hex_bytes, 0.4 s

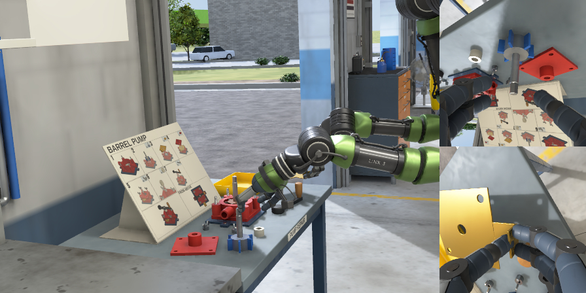R 259 458 1836, -24 92 32, 54 40 -74, 0, tips 0 -8 145, 12 8 146, -12 8 146. L 59 416 1369, -36 71 60, -86 0 -51, 45, tips 0 32 145, 12 -31 146, -12 -31 146. Camera 546, -1 19 98, 100 6 0

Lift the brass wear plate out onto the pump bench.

85B8BC9F08078648C4FF38008008008007F17FA8008058117FE802804800800800A31800800800800800800800800800
